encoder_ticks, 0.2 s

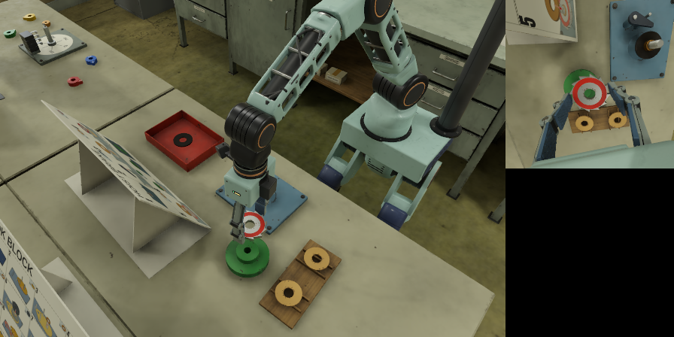R joints 17 32 19 83 -11 67 -97, 579 -36 124, 0 -1 -100, -98 -19 0, 77. Torso joints 300. Base. Camera 933 298 835, -49 -46 -74, -68 73 0
2236,2417,2264,2987,1919,2809,949,77,300,0,0,2048

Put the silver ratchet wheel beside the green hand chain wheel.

2213,2463,2260,2958,1907,2787,967,71,300,0,0,2048
